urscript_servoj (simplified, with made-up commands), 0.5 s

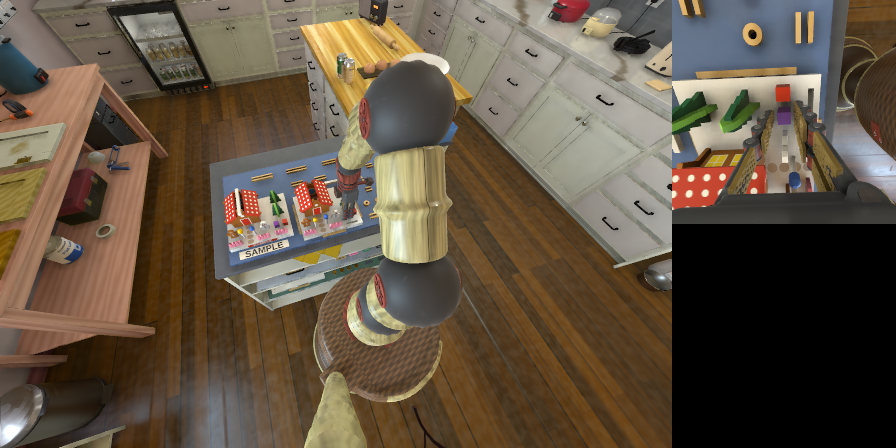R joints 28 -3 42 109 0 33 -98, 399 -197 59, -1 0 -100, -94 35 1, 30. Torso joints 221. Base. Camera 27 148 836, 39 -31 -87, -62 -79 0
servoj([0.4934, -0.0518, 0.7264, 1.9033, 0.0035, 0.5678, -1.7085])
rq_move(197)
set_torso([0.221])
set_base([0.000, 0.000, 0.0000])

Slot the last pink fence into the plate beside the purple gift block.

servoj([0.5331, -0.1030, 0.6796, 1.9170, 0.0031, 0.6513, -1.7477])
set_base([0.000, 0.000, -0.0001])
